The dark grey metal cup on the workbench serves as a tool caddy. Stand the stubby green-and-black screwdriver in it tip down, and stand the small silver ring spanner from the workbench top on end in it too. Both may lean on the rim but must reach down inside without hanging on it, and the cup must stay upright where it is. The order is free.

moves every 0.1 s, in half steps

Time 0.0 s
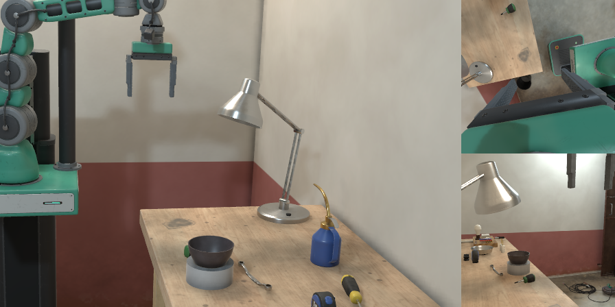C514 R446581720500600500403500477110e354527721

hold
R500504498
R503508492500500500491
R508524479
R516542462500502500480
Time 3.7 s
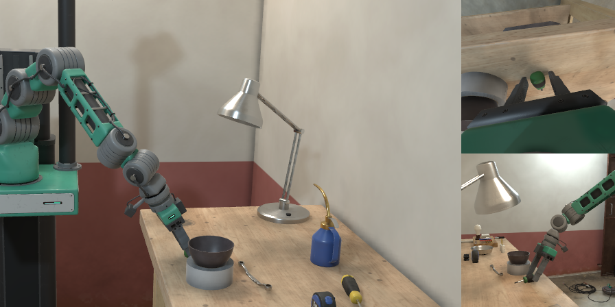C514 R482673653547587518464500593053e391557681

R506512501
R502502500
hold
R498500500500500500460
R500500500500500500460
R500500500500500500460
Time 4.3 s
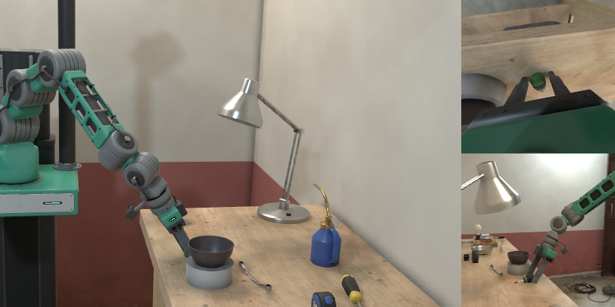C514 R483674653547587518464500593053e391558681

hold
hold
R500500500500500500460
R500500500500500500464
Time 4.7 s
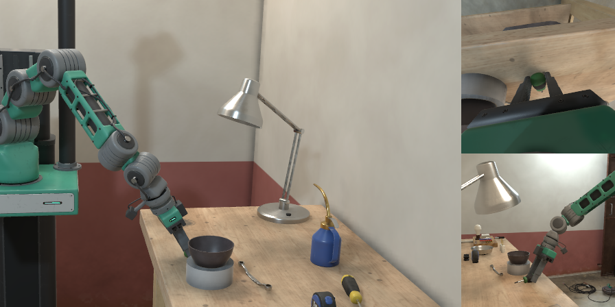C514 R483674653547587518464500593035e391558681

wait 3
R500496500
R500488500
R502474498496498498500
R501460494491492495500
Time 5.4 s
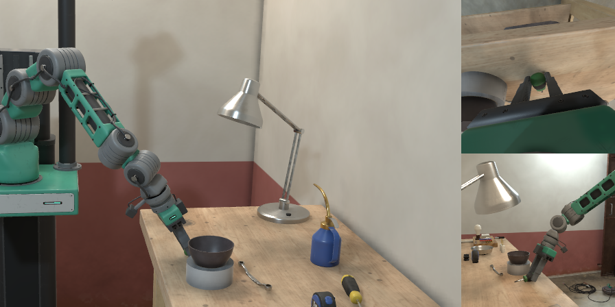C514 R483672653547587517464501593035e391557682

R505450487481484492500
R506448481472476487500
R508450477462470484500
R509456475456464483500
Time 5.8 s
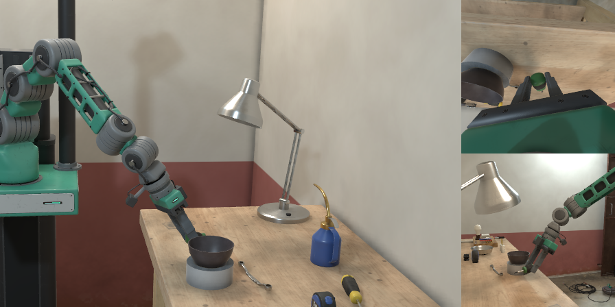C514 R484662650552585509452520585035e387551685

R509458473450462485500
R511460473450462487500
R511458471448464488500
R509458471446464488500
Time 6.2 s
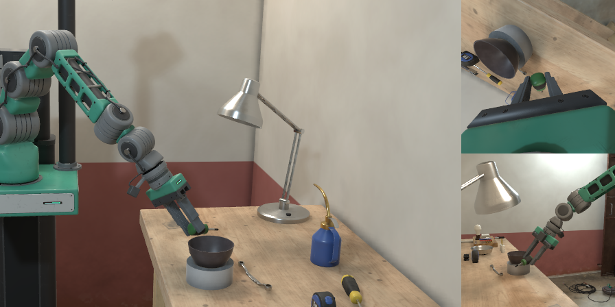C514 R486654644559581495436550558035e384546690

R509458471447464490500
R509458471445466492500
R511458471445468494500
R511456473443468496500
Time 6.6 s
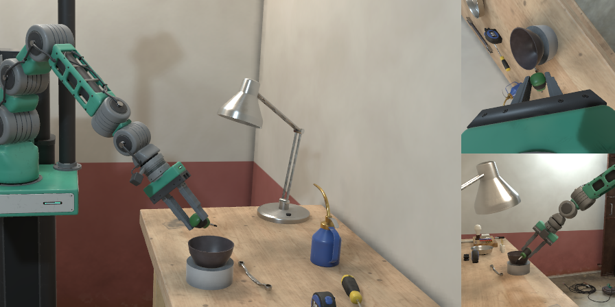C514 R488646638566573481430569520035e380543694

R511456473443468498500
R509458473441470498500
R509456473440472501500
R509456473440474503500
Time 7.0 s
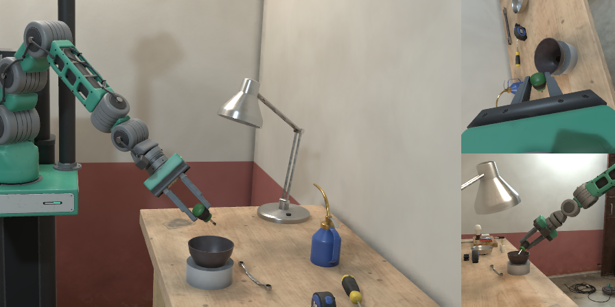C514 R490638633572563469430568477035e379541697

R509456471440474503500
R509460471438476505500
R507464471438478507500
R509470475438480507500
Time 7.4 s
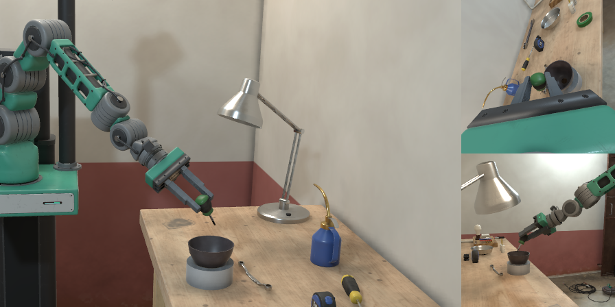C514 R491630627576550458435548441035e378541698

R509478475439482509500
R507488475439484509500
R508496477445488508500
R506504479453490507500
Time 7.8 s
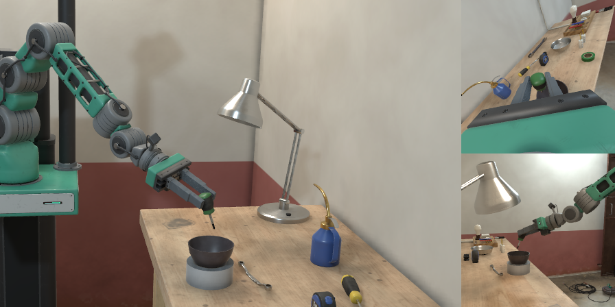C514 R493627622578536449441516421035e381543697

R504508485466494506500
R501512492478496504500
R500508496
R500506498
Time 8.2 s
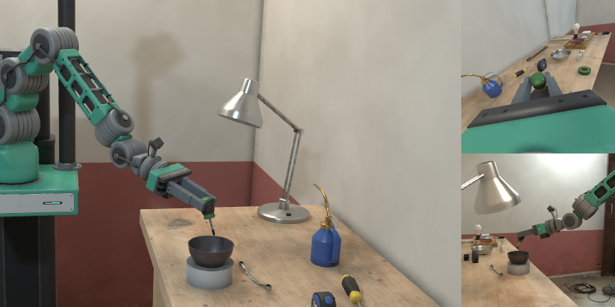C514 R494629620579530446444500417035e383546696

hold
hold
hold
R500504500
R500512500
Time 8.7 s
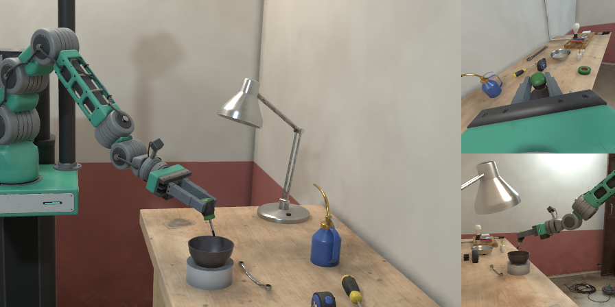C514 R494630620579530446443500418035e384546696

R502532500498500500500
R504548498
R504564498
R506566495
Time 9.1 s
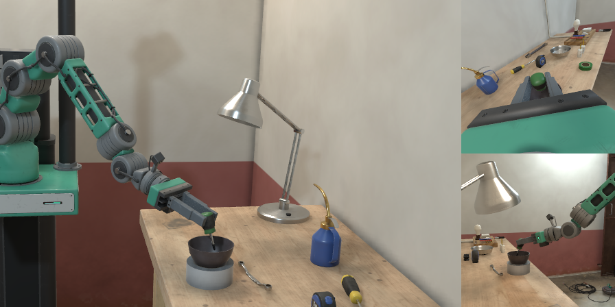C514 R494640620579530446443500418035e388550693

R504562498
R504556498
R502542498
R502528498
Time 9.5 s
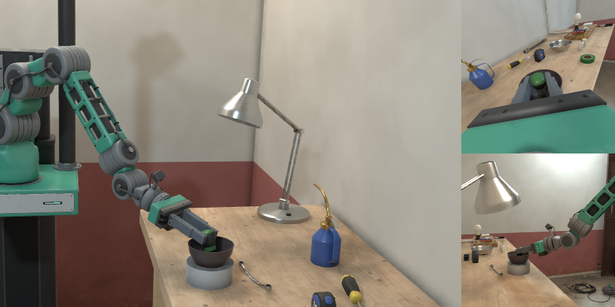C514 R495650619579530446443500418035e393557690

R500514500
R500508500500500502510
R500504500500500502508
hold
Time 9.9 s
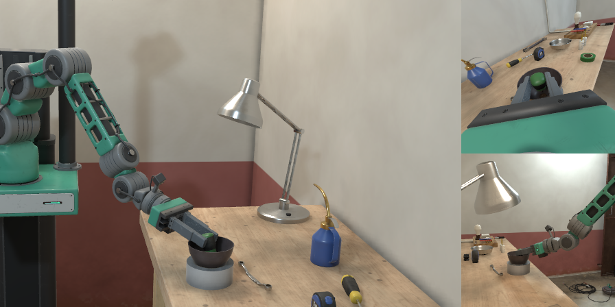C514 R495651619578530446443499418036e393558689

hold
hold
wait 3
R496496502
R491490507
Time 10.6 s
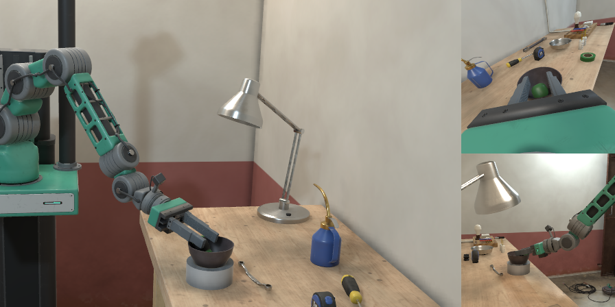C514 R495651619578531446443499418043e393558689

R477476515
R468464524496500502500
R467456528491496511500
R475454527484492522496
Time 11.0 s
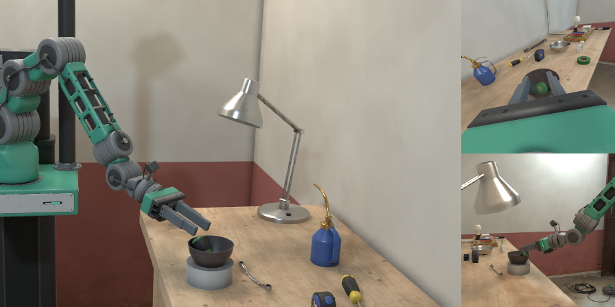C514 R489644624578532446445494417043e388552693

R494458521475488533500
R510466515470484541494
R521476510467480546500
R523484508465478548497
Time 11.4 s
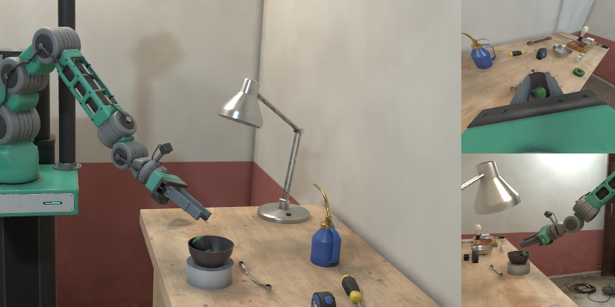C514 R491638627574542447461463416034e384545698

R523492510465476550500
R525500509465474550500
R525504509467472550500
R523508508467470550495
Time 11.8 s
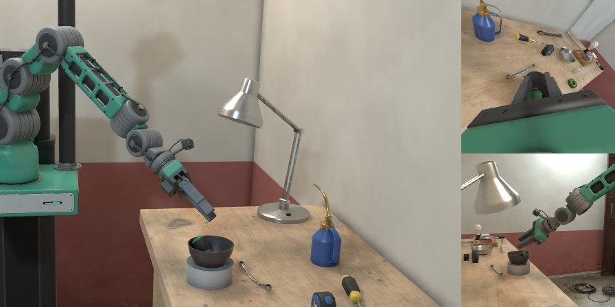C514 R496638628567554449493437423030e386545700

R523504510469468548500
R523506510471466547497
R523506508473466545500
R523508510473464547500
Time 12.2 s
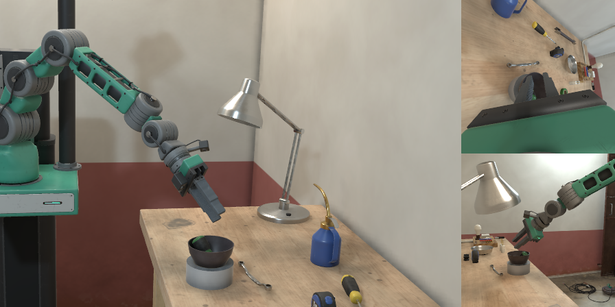C514 R501640630559565452532427440026e390547700

R523508510473462545500
R523506510475460545500
R523506510477458545500
R523508510479458545497
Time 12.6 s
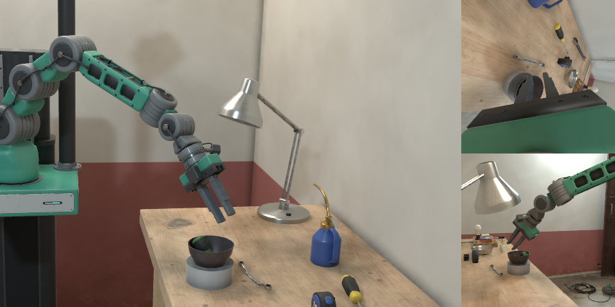C514 R505641632550575456567435465026e395550700

R523508510481456544500
R523510510481454542500
R523510510482454542500
R521514510482454542500
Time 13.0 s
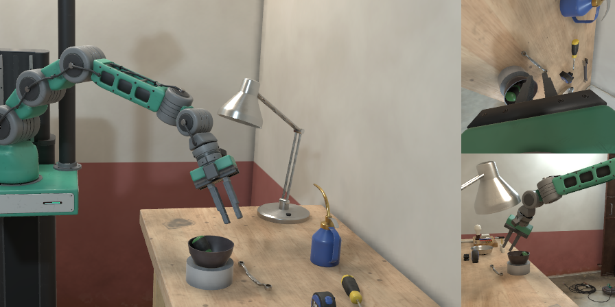C514 R510643634539583460590456497023e402557699

R523520510484452542500
R521530510488452540500
R521542508490452535500
R519552506491458531500
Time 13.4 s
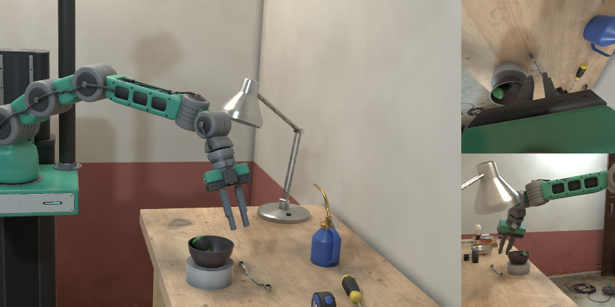C514 R514649635529589465594481530023e411569697

R515562504494468523500
R510564503496478517500
R506556497
R504542498
